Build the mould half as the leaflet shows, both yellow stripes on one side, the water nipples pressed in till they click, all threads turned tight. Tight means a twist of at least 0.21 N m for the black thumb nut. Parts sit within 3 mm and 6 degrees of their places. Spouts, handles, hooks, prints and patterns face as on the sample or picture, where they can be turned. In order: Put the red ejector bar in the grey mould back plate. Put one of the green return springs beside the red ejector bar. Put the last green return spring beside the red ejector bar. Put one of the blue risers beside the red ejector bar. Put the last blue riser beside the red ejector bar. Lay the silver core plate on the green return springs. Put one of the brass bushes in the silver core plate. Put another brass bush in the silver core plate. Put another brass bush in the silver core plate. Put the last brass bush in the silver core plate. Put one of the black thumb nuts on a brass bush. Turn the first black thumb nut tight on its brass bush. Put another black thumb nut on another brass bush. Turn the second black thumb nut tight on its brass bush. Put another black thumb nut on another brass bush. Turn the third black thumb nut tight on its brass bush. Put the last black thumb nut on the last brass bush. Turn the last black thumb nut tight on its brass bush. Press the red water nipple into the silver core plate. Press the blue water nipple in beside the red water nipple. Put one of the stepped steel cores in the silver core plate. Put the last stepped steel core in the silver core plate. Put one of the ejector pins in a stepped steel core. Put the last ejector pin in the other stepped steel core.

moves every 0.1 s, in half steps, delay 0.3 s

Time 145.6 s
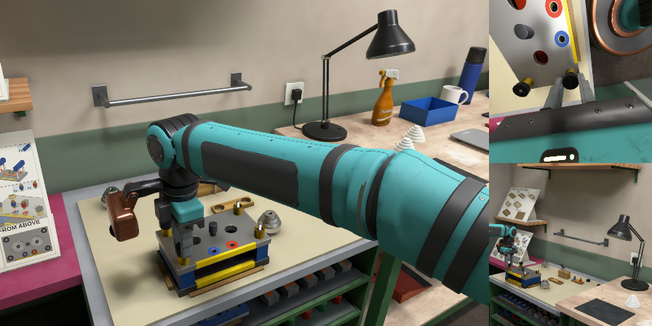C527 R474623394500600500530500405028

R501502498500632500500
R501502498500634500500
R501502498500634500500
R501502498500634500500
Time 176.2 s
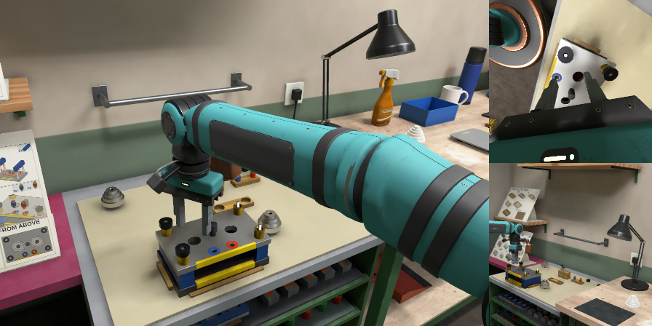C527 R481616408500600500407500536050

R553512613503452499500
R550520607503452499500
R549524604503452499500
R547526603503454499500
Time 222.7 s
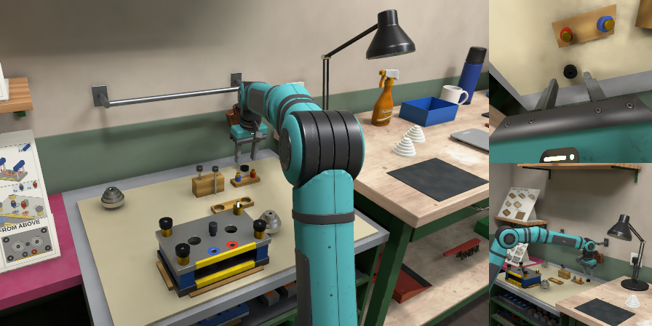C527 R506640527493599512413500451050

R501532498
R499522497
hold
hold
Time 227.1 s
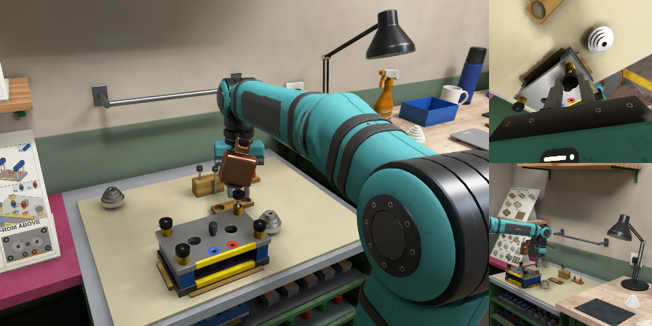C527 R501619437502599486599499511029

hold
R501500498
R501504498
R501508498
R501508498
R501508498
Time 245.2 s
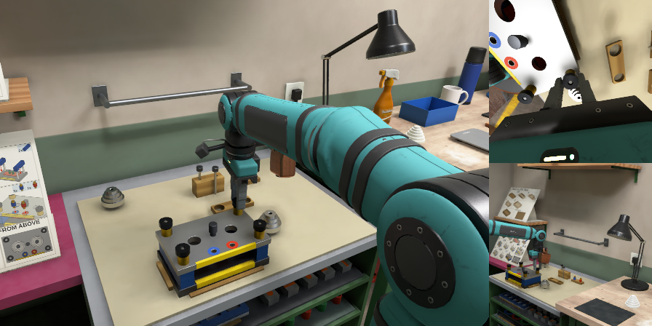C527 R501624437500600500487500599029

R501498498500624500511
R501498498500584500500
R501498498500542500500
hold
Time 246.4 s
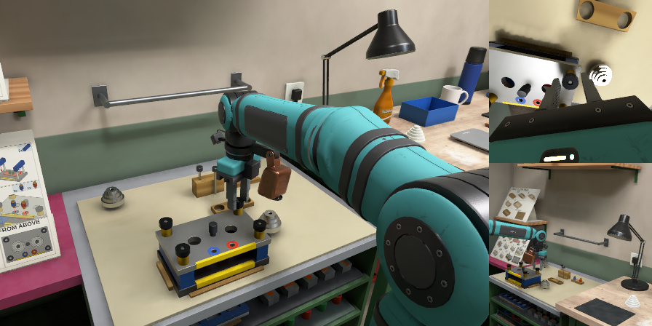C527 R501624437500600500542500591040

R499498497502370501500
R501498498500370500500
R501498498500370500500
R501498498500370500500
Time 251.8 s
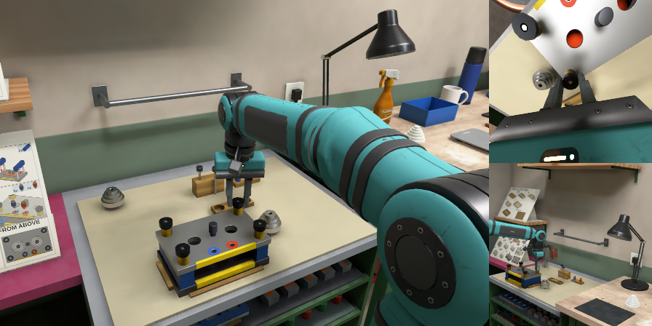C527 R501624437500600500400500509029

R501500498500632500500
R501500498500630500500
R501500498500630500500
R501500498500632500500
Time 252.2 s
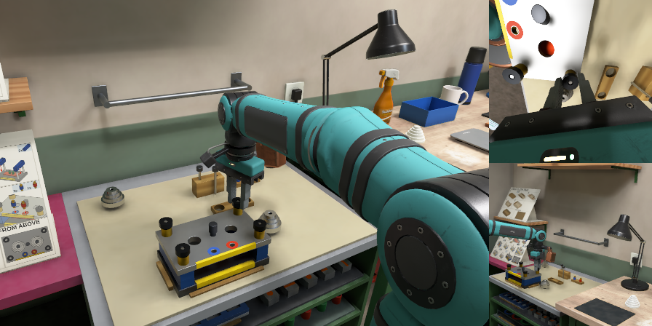C527 R501624437500600500439500580029

R501500498500632500500
R501500498500632500500
R501500498500632500500
R501500498500624500511
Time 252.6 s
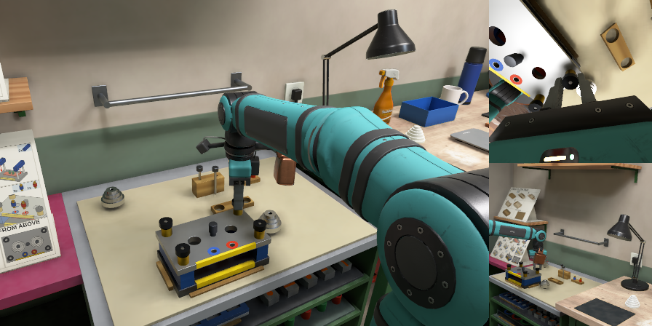C527 R501624437500600500517500598029

R501500498500586500500
R501498498500542500500
hold
R501498498500494500500
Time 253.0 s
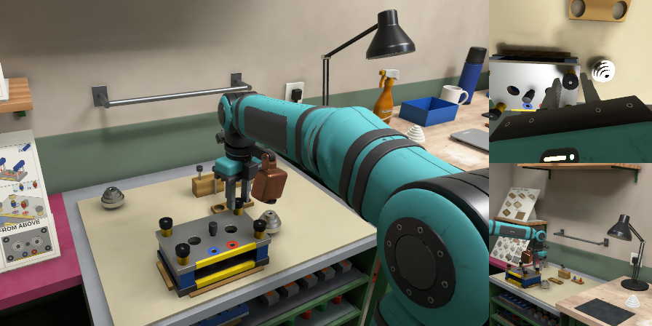C527 R501625437500600500579500561040

R501498498500454500500
R501498498500410500500
R501498498500380500500
R501498498500372500500
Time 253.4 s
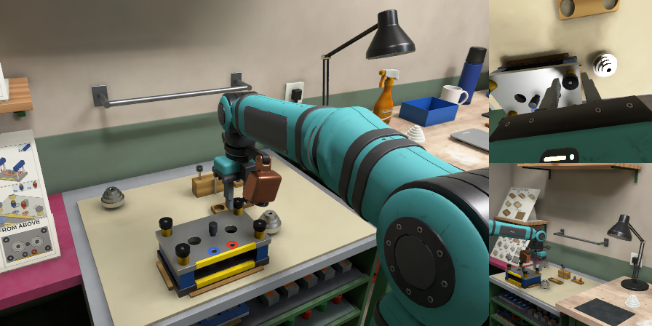C527 R501625437500600500578500563040

R501498498500370500500
R502498496500370500500
R502498496502368501500
R501498498502370501500
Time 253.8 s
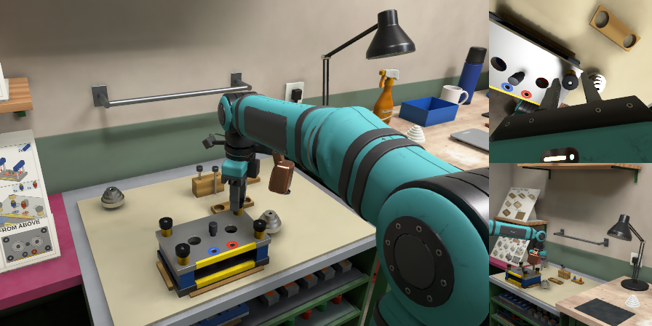C527 R501625438500600500512500599040

R501496498502370501500
R501496498500370500500
R501498498500370500500
R501498498500370500500
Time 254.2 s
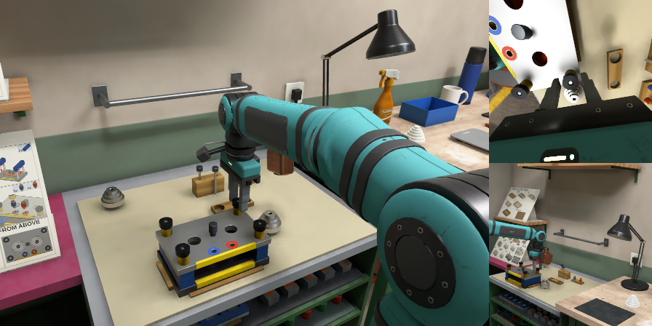C527 R501625437500600500435500576040

R501498498500370500500
R501498498500368500500
R501498498500368500500
R501498498499370502500
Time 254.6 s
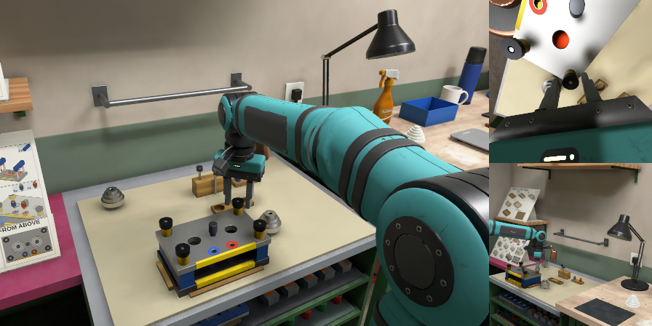C527 R501625437500600500400500505040

R502498496499370502500
R501498498499370502500
R501498498502370501500
R501498498500370500500
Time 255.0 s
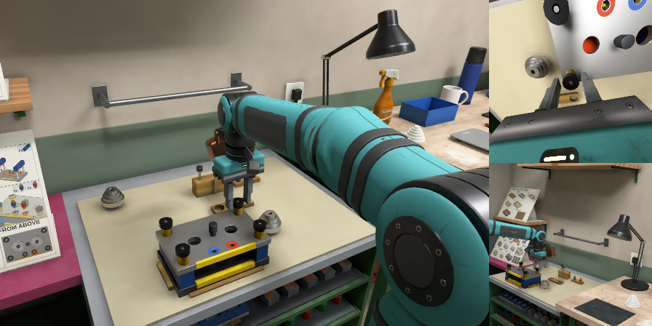C527 R501625437500600500429500430040

R502496496500370500500
R501496498499370502500
R501498498499370502500
R501498498500376500500
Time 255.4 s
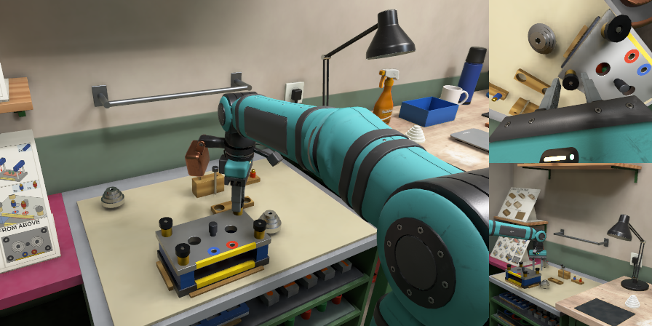C527 R501625437500600500502500400040

R501498498500406500500
R501498498500442500460
R501498498500474500500
R502498496498490499500
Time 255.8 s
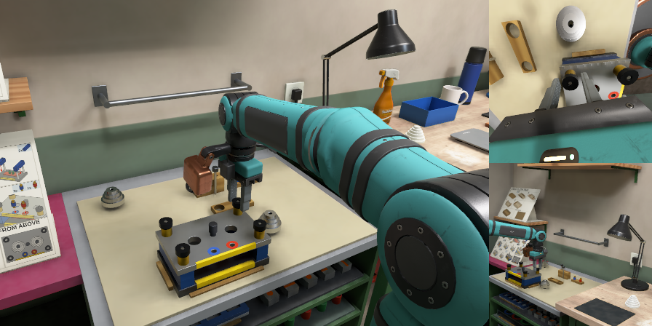C527 R501625437500600500570500429040

hold
hold
hold
R502498496500546500500
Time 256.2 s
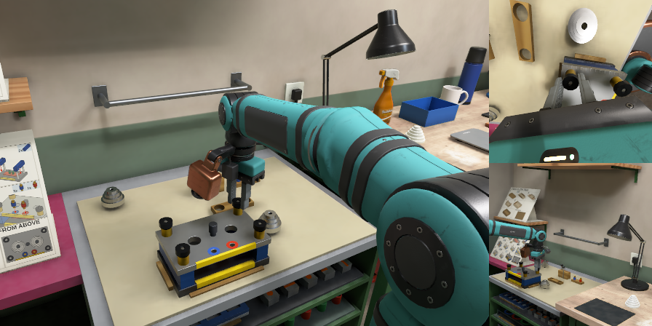C527 R501625438500600500578500438029

R502498496500594500500
R502498496500626500500
R501498498498634499500
R501498498498634499500
R501498498500634500500
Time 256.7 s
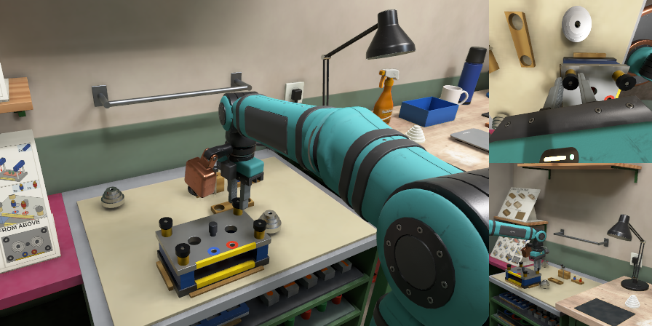C527 R501625437500600500553500415029

R501498498500632500500
R501498498500632500500
R501498498500634500500
R500498500500630500500
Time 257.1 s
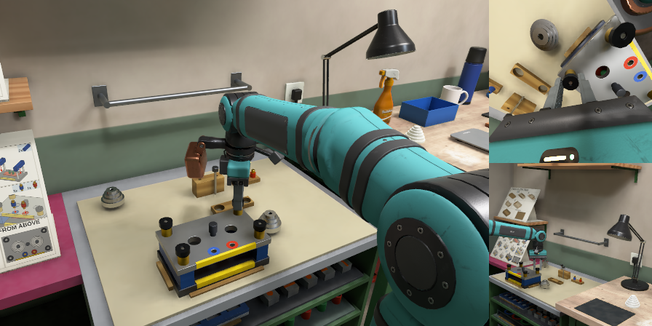C527 R501625437500600500472500404029

R500498500500614500500
R500498500500594500500
R500498500500582500500
R500498500500578500500
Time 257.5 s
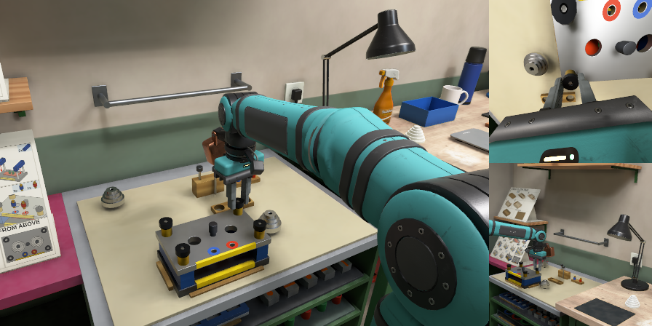C527 R501625437500600500411500455029

R500498500500578500500
R500498500500578500500
R500498500500578500500
R502498501500576500500
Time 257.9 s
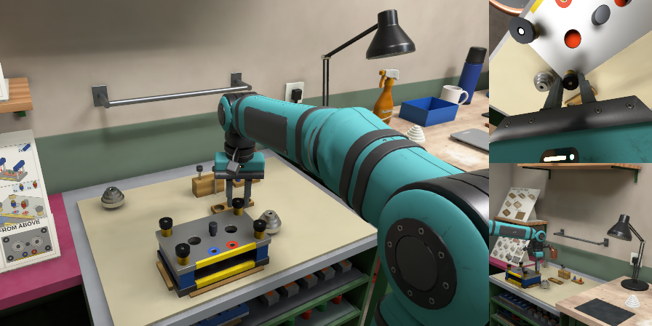C527 R501625437500600500400500506029

R502498501500576500500
R503498499500578500500
R503498499500578500500
R503498499500576500500
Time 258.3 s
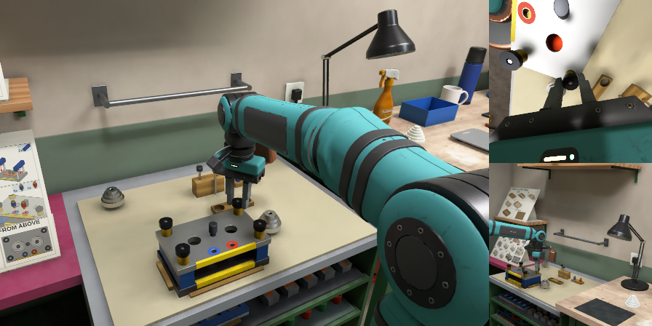C527 R501625437500600500415500552029

R501498498500476500500
hold
hold
hold
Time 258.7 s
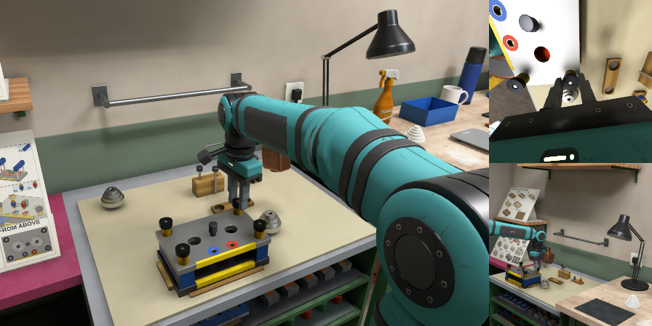C527 R501625437500600500446500584029

hold
R501498498500508500500
R501498498500516500500
R499498497500516500500
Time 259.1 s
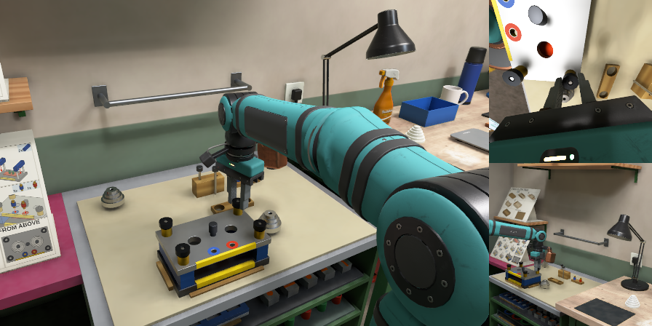C527 R501625437500600500427500568029

hold
hold
hold
R501498498500522500500
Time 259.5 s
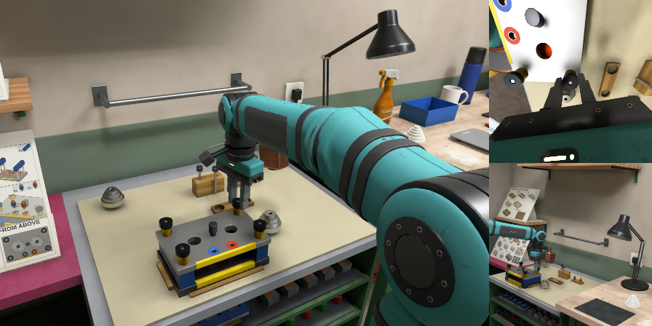C527 R501625437500600500431500573029

R502498496500540500500
R501498498500554500500
R502498496500552500500
R501498498500536500500
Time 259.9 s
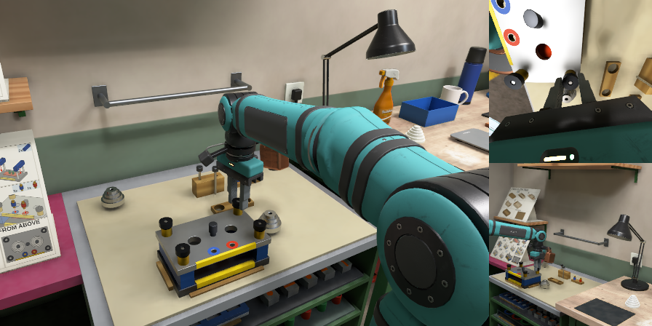C527 R501625437500600500437500577029

hold
hold
hold
R502498496500530500500
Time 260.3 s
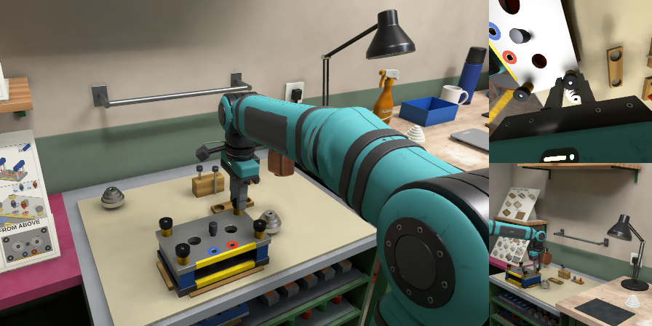C527 R501625437500600500460500592027

R502498496500552500500
R502498496500548500500
hold
hold
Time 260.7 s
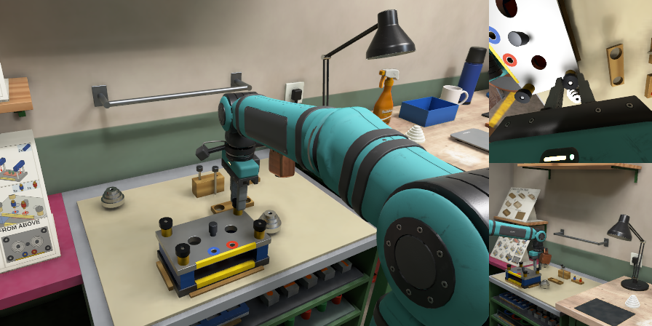C527 R501625437500600500469500595027

hold
R502498496500504500513
hold
hold
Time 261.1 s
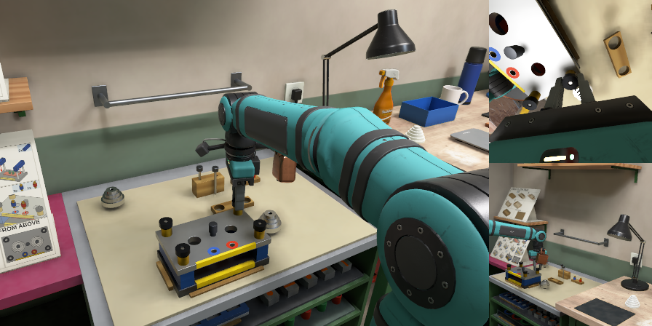C527 R501625437500600500482500598027

hold
R500494500
R501480498
R502466505500502500492
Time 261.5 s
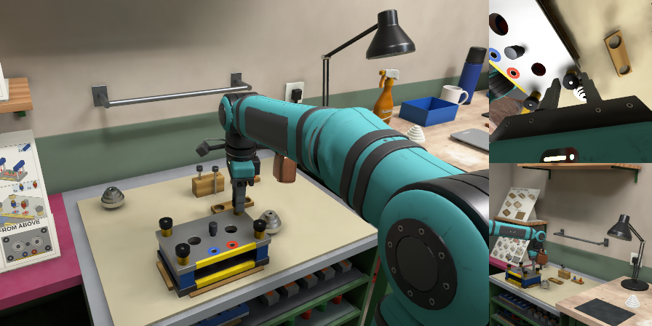C527 R501625437500600500484500599040

R507460536500504500500
R513464577500506500500
R519476610500508500500
R521486625500508500500
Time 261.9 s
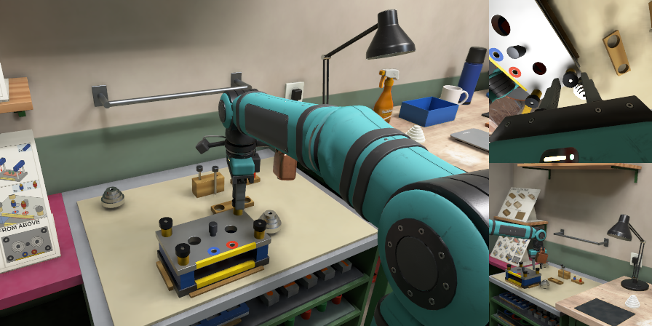C527 R501621438500600500485500599032

R523498630501508498500
R523506630501508498500
R523516630501508498500
R522520629502510501500
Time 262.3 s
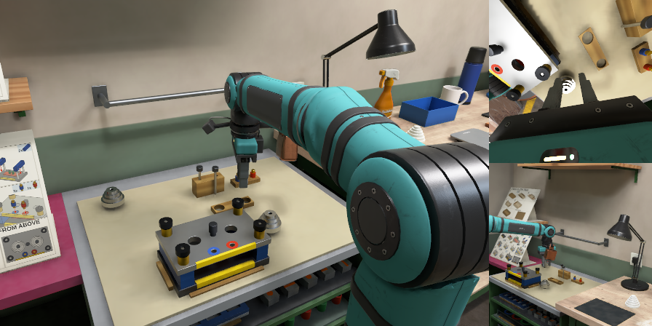C527 R504617458500600500489500599032

R521528626502510501500
R521534625502510501500
R520544618500508500500
R519548610501506498500
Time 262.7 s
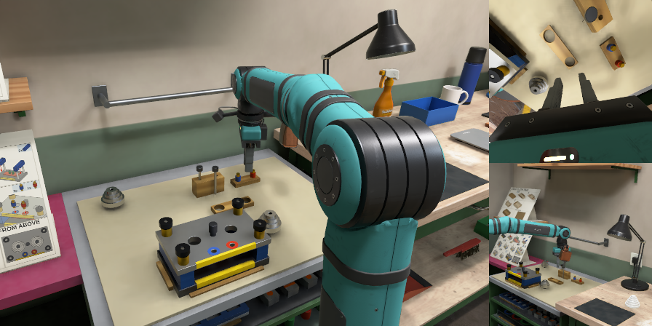C527 R508620482500600500495500600032

R515546586503506499500
R511538562
R506522534
R503512517500502500500
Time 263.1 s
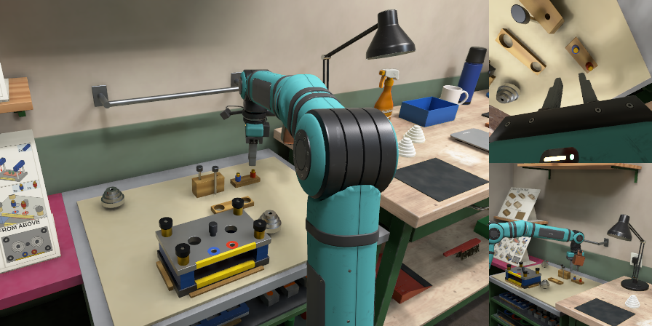C527 R512629503500600499500501600032

R502502505
hold
hold
hold
